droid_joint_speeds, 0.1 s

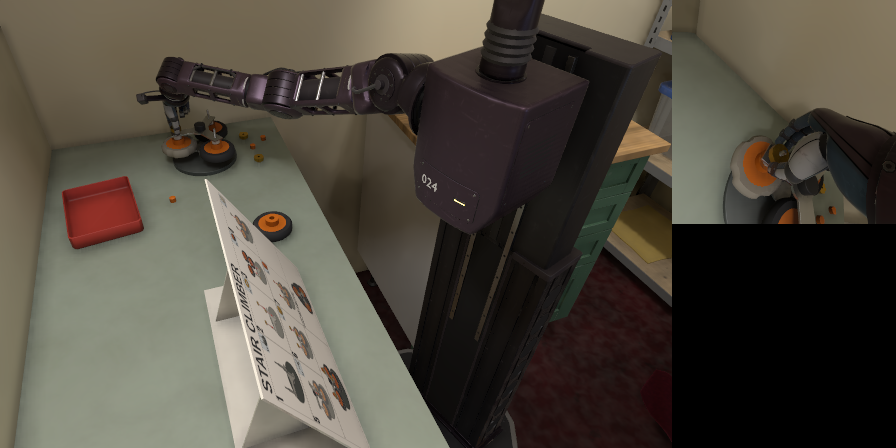R joints 13 64 24 45 15 -74 58, 268 -756 106, 1 0 -100, -24 -97 0, 22, tips 13 22 105, 20 57 105, 5 57 106, -8 33 55, -18 33 50. Torso joints 708. Base. Camera 629 372 746, -47 -60 -65, -80 61 2

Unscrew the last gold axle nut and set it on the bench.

[0.22, 0.21, -0.79, -0.22, 0.44, -0.02, 0.47, 0.92, 0.008, 0.074, -0.015, 0.000, 0.000, 0.000, 0.000, -0.008, -0.011, 0.000, 0.000, -0.011, 0.004, 0.000, -0.011, -0.008, 0.000, 0.000, 0.00]
